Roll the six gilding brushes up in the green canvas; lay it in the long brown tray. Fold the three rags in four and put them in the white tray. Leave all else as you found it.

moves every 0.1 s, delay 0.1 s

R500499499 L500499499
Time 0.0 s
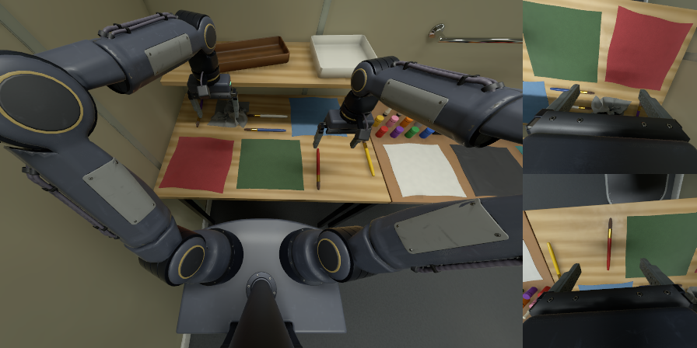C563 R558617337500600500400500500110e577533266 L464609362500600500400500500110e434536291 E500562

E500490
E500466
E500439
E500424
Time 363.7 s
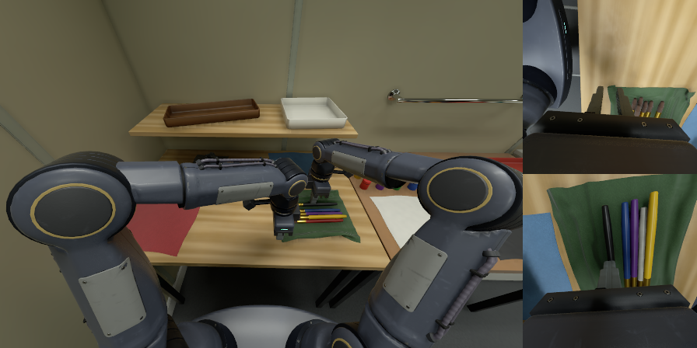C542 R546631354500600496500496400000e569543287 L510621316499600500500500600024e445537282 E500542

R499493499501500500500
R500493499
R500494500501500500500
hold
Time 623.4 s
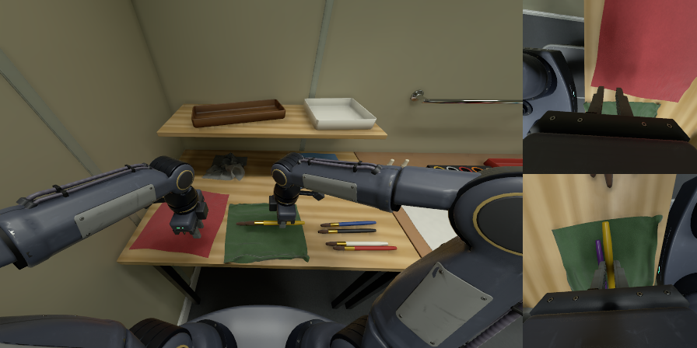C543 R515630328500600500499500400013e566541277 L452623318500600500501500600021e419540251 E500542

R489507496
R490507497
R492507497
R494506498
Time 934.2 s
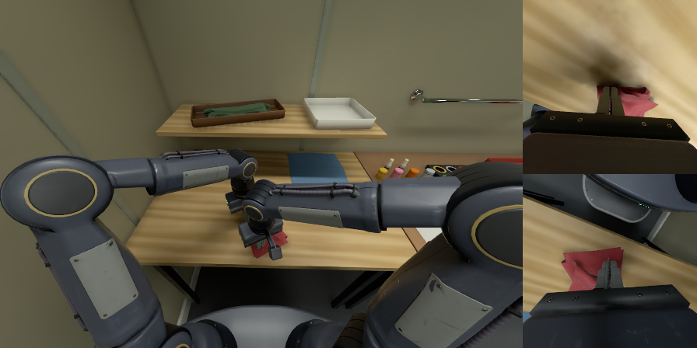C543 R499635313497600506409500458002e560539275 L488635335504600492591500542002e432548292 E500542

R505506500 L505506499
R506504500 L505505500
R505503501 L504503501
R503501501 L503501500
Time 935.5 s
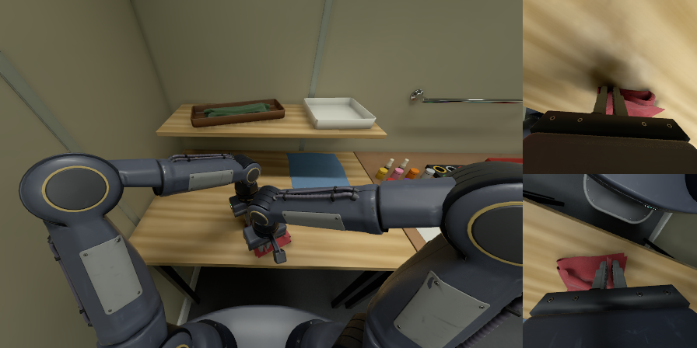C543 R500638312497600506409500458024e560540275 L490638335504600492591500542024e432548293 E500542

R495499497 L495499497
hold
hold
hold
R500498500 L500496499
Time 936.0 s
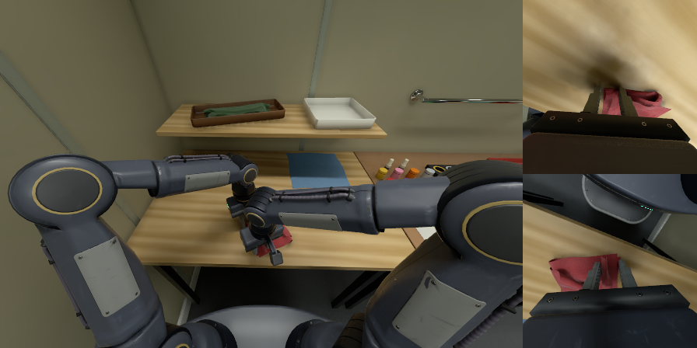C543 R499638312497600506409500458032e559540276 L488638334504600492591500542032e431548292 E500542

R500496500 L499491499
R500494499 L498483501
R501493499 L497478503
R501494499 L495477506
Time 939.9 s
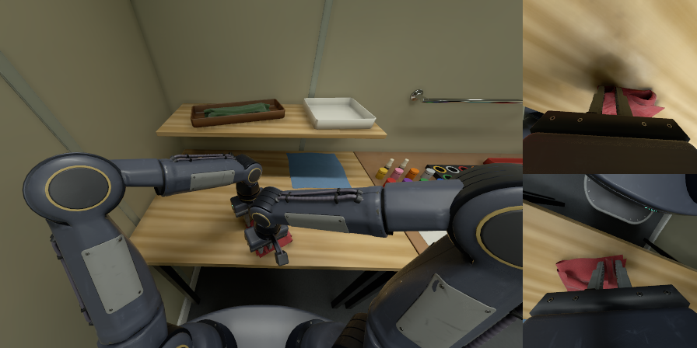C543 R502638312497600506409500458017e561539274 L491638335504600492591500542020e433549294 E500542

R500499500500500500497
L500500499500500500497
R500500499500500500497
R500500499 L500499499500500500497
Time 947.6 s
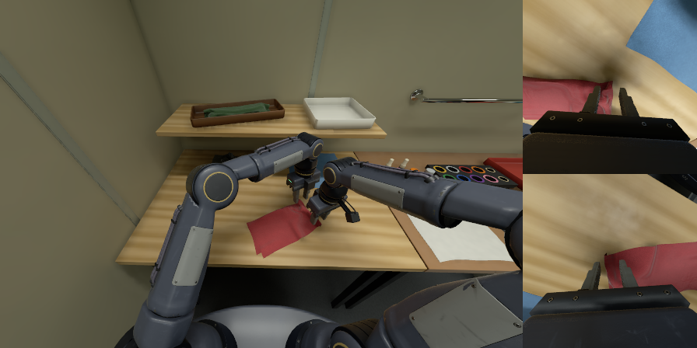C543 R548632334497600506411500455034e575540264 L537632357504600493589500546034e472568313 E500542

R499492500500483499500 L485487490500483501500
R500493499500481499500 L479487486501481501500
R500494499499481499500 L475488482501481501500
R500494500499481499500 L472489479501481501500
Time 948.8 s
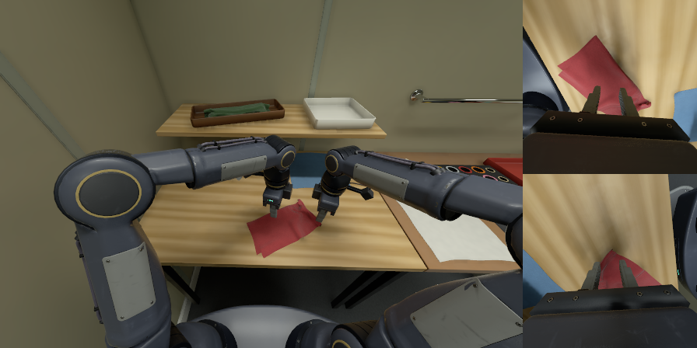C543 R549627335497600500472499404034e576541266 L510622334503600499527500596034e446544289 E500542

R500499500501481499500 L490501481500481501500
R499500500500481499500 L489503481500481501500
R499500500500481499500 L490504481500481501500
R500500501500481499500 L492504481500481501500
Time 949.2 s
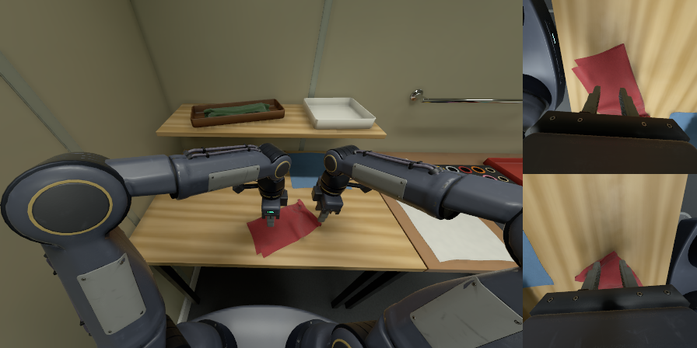C543 R548627335498600500500500400034e576541267 L506623326502600500499500600034e443541282 E500542

R500500500500481499500 L493505482499482501500
R499501500500482499500 L495506483499483501500
R499502500500484500500 L496506484500484501500
R500501500500487500500 L497506485500486500500
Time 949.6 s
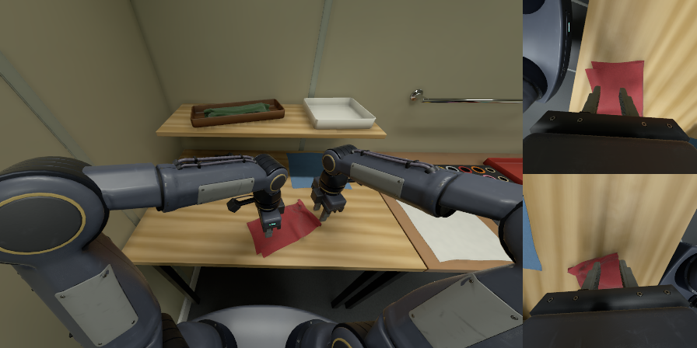C543 R548628336499600500527500404034e576541268 L503626319501600500473500596034e442540278 E500542

R500500500501489499500 L498506488500489500500
R500500500501492499500 L499504492500492500500
R499500500500495500500 L500502495500495500500
R499500499
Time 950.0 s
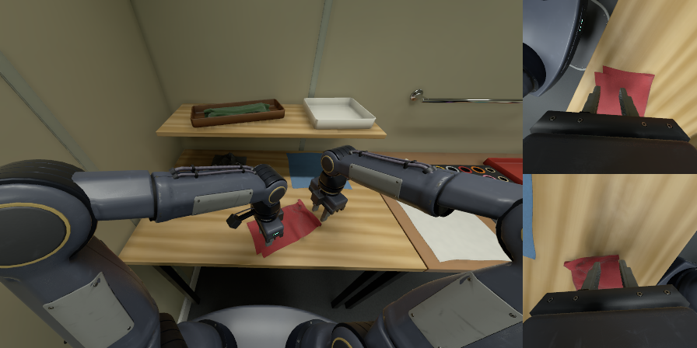C543 R549628336500600500541500409034e576542268 L503628315501600500458500591034e441539276 E500542

hold
hold
hold
R496501498 L499503497
R493504497 L498506495
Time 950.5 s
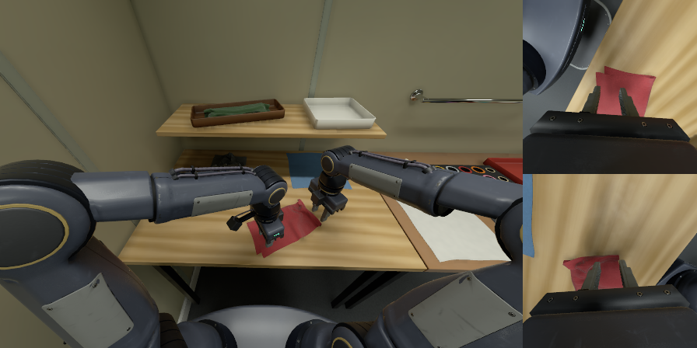C543 R548628336500600500542500409034e576542268 L503628315501600500458500591034e441539276 E500542

R488507496 L497509493501500501500
R486509495 L497511493
R487510494 L497513493
R491510496 L497512495
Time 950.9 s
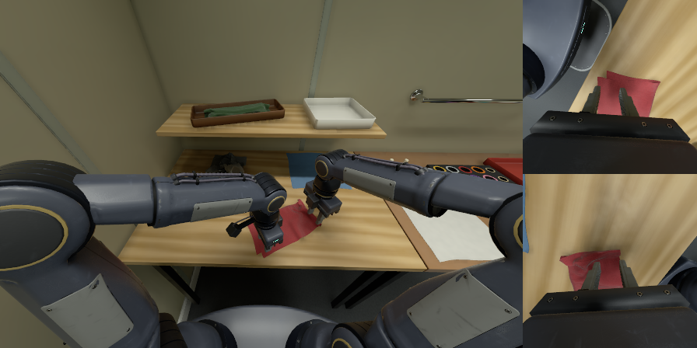C543 R543632334500600500542500409034e575542270 L501633312500600501458499591034e442539276 E500542

R496510498 L498510497501500500500
R499510499501500500500 L500509498
R500509499 L500508499
R500508499 L500506500
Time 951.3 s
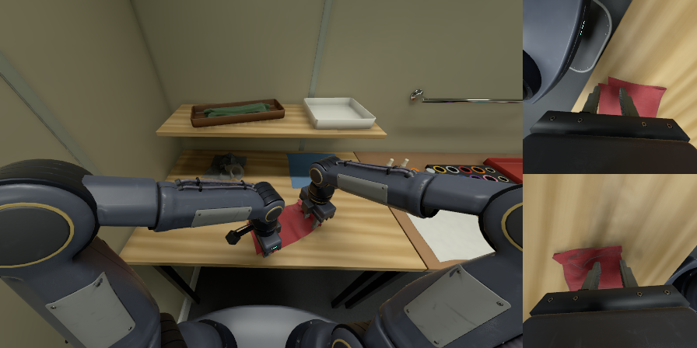C543 R542636334500600501542501409034e575542272 L501637311500600501458498591034e443539277 E500542

R500506499 L499504500
R499504499 L499503499
R499503499
hold
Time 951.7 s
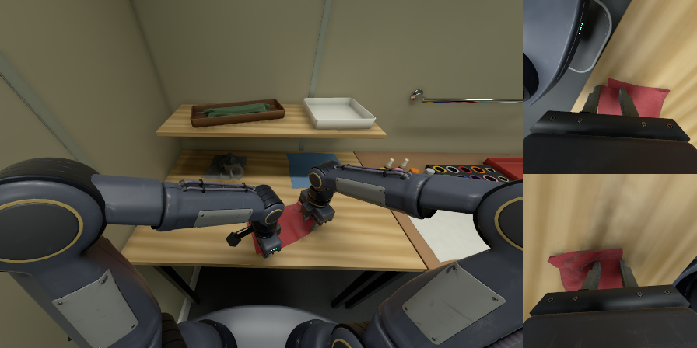C543 R542639334500600501542501409034e575542273 L501639311500600502458498591034e443539277 E500542

L500502499
hold
hold
R500502499500500500497 L499502499500500500497
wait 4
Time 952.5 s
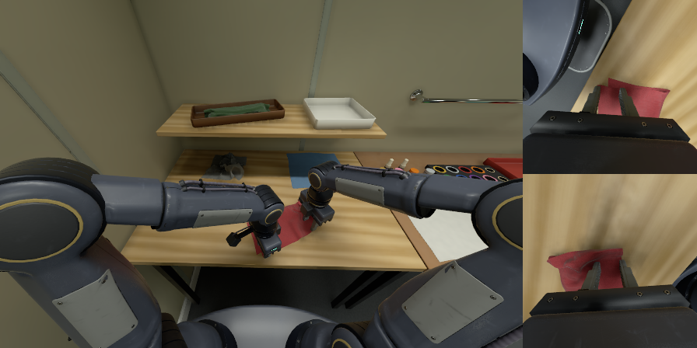C543 R542639334500600500542500409031e575543274 L501639311500600502458498591031e443539277 E500542

R500502500500500500497 L500502499500500500497
hold
R500502499500500500497 L499502499500500500497
hold
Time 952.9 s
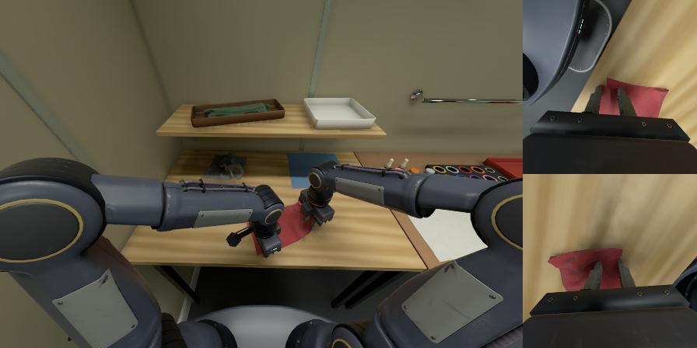C543 R542639334500600500542500409026e575543274 L501639311500600502457498590026e443539277 E500542

R500502499500500500497 L499502499500500500497
hold
R500502499500500500497 L500502499499500501497
hold
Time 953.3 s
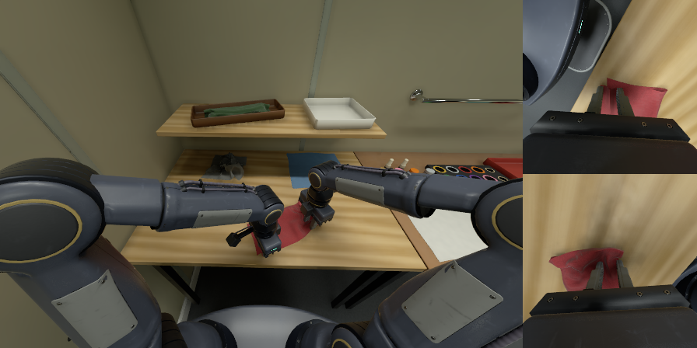C543 R542639334500600500542500409021e575543274 L501639311499600501457498590021e443539278 E500542

R500502499500500500497 L500502499500500500497
hold
R500502499500500500497 L499502499500500500497
hold
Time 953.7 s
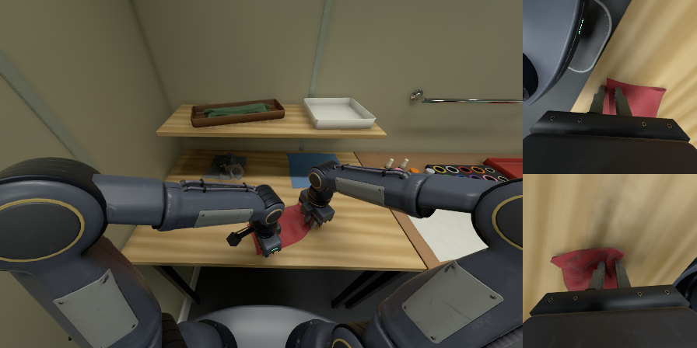C543 R542639334500600500542500409015e575543274 L501639312499600502457498590016e444539278 E500542

R500502499500500500497 L500502498500500500497
hold
R500502499500500500497 L499502499499500500497
hold
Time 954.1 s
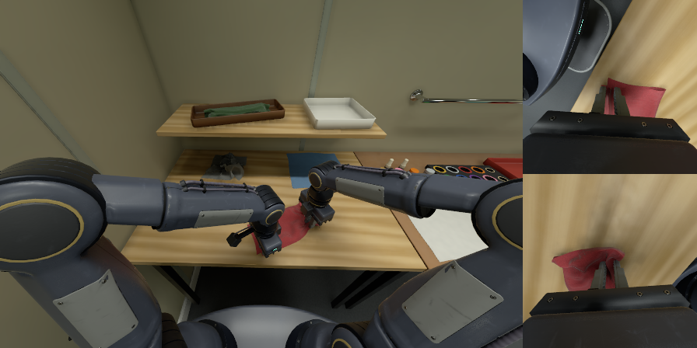C543 R542639334500600500542500409010e575543274 L501639311499600501457498590012e443539278 E500542

R500502499500500500497 L499502499500500500497
hold
R500502499500500500497 L499502499500500500497
hold
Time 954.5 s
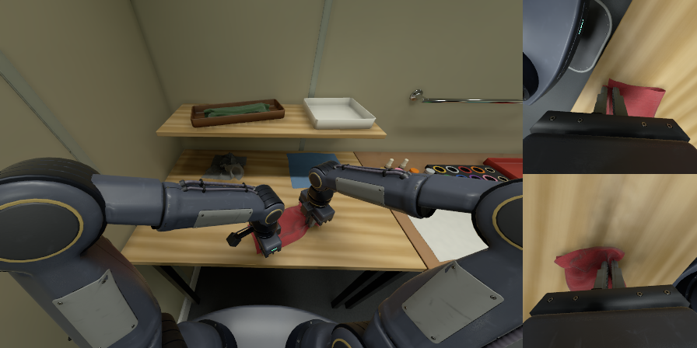C543 R542639334499600500542501409002e575543274 L501639311500600501457499590003e443539277 E500542

L499502499500500500497
hold
hold
L499502500
hold
L499502500500500500507
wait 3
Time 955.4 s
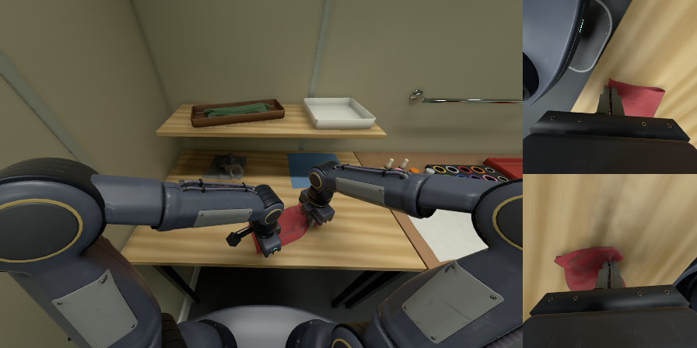C543 R542639334499600500542501409002e575543274 L501639311500600501457499590002e443539277 E500542

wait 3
R499500499
R499498498
R498494498
R497491498
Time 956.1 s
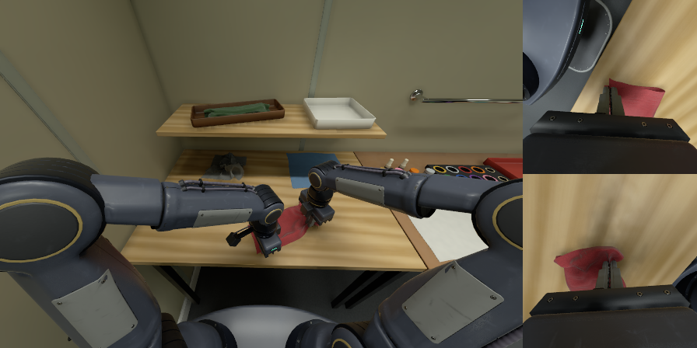C543 R542639334499600500542500409002e575542273 L501639311500600501457499590002e443539277 E500542

R496489498
R497489498
R497490498
R497490498
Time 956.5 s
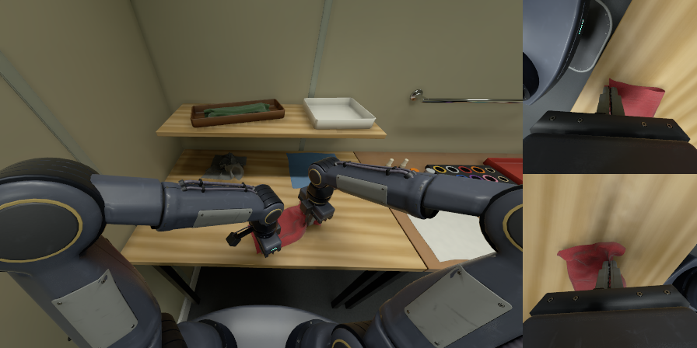C543 R540634333499600500542500409002e575542271 L501639311500600501457499590002e443539277 E500542

R497491498
R497493498
R498496498
R498497499
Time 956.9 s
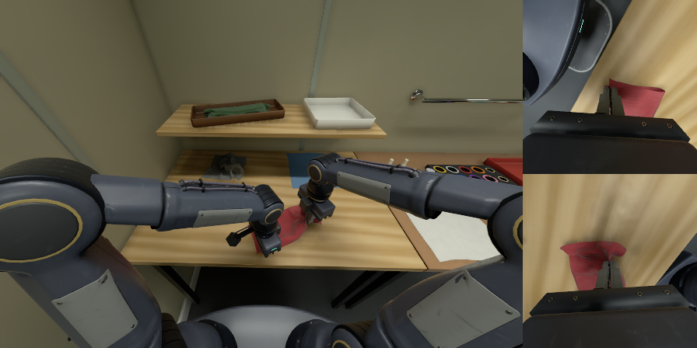C543 R539631333499600500542501409002e575541270 L501639311500600501457499590002e443539277 E500542

hold
hold
R500500499
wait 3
R501501499
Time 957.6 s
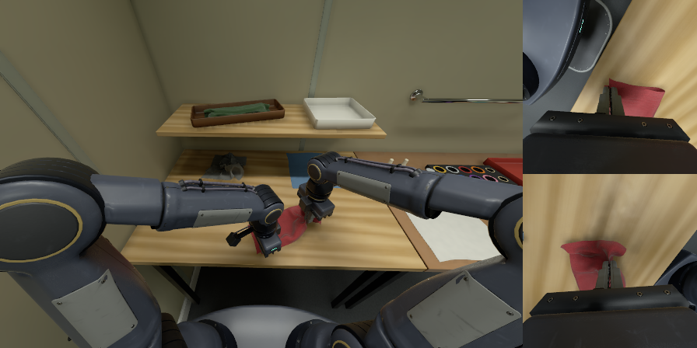C543 R539631333499600500542500409002e575541270 L501639311500600501457499590002e443539277 E500542

R502504500
R503507501
R503508501
R502509500
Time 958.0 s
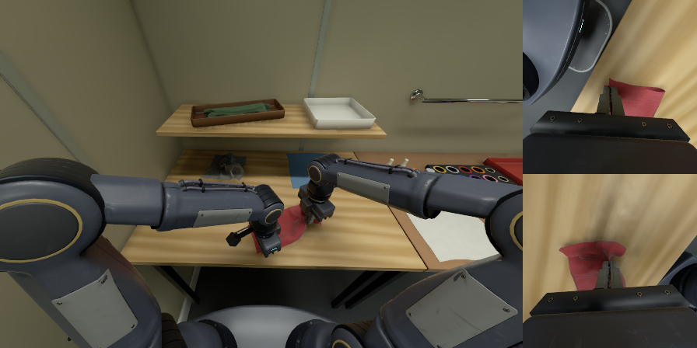C543 R540634333499600500542500409002e575542271 L501639311500600501457499590002e443539277 E500542

R500509500
R499509499
R499508499
R498506498
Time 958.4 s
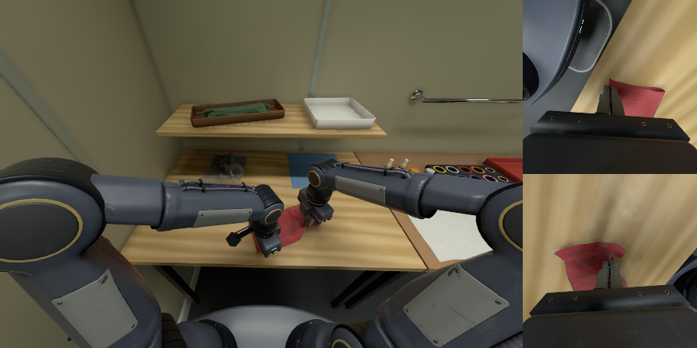C543 R540638333499600500542500409002e575542273 L501639311500600501457499590002e443539277 E500542

R498505499
R498503499
R499501498
R499501498
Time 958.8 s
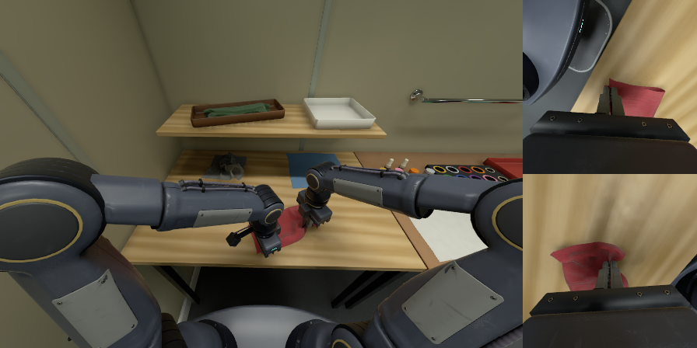C543 R540639333499600500542500409002e574542274 L501639311500600501457499590002e443539277 E500542

R499501499
hold
hold
R499501499500500500532
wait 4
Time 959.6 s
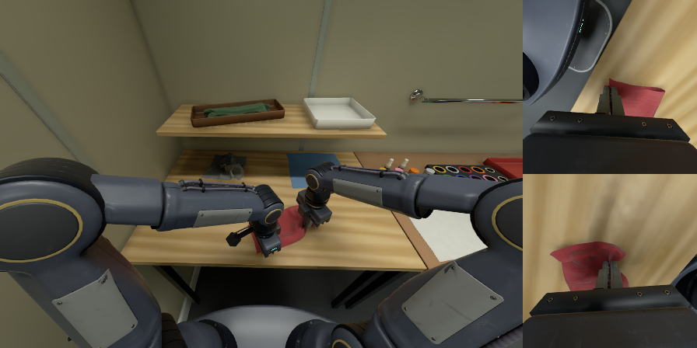C543 R540639333500600500542500409008e574542274 L501639311500600501457499590002e443539277 E500542

hold
hold
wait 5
R500499499
R500496499
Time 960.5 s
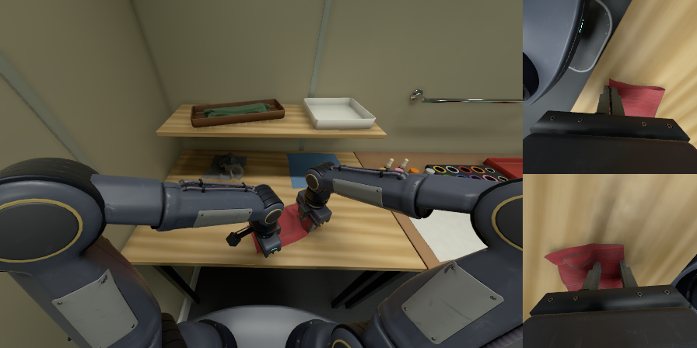C543 R539639333500600500542500409033e574542274 L501639311500600501457499590002e443539277 E500542

R501492499
R502489500
R503489501
R504490501
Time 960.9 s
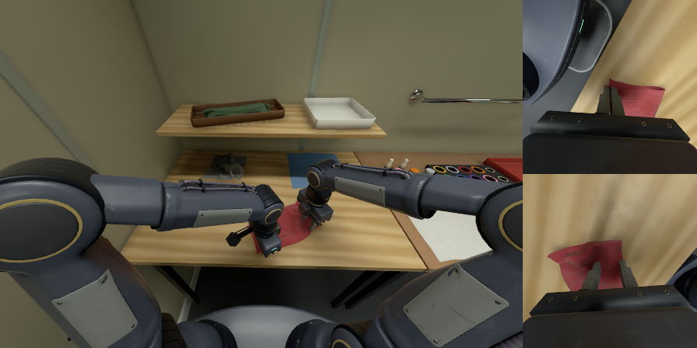C543 R540636333499600500542500409034e575542272 L501639311500600501457499590002e443539277 E500542

R507491503
R510493504
R511495504
R510496504
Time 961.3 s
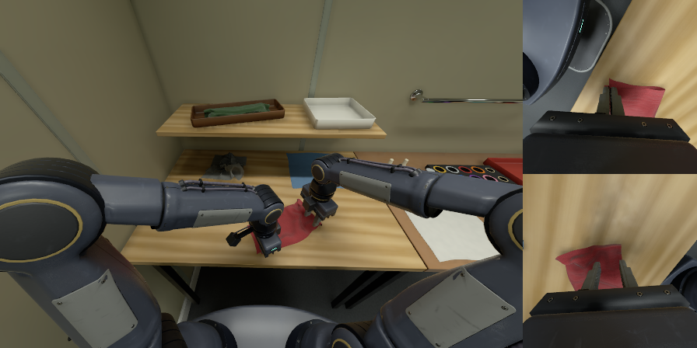C543 R544633335499600500542500409034e576542270 L501639311500600501457499590002e443539277 E500542

R508497503
R505498502
hold
hold
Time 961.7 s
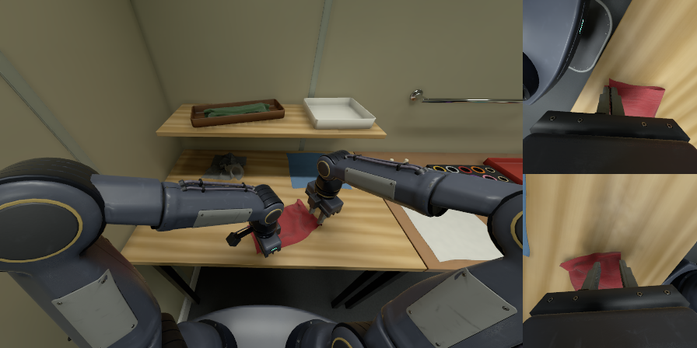C543 R547632336499600500542500409034e576542270 L501639311500600501457499590002e443539277 E500542

hold
R502501500
R504504500
R505507500
R505508500
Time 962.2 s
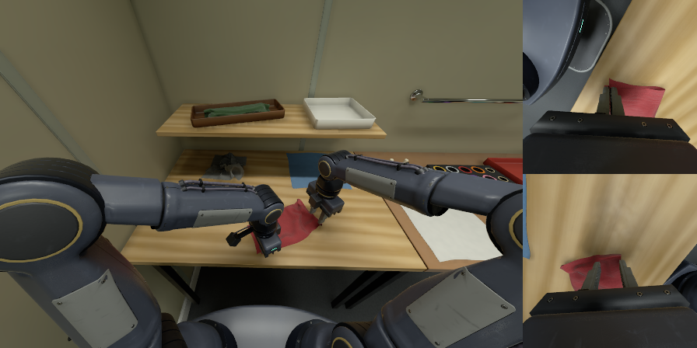C543 R548633336499600500542500409034e576542271 L501639311500600501457499590002e443539277 E500542

R503508500
R500507499
R498506499
R497506498
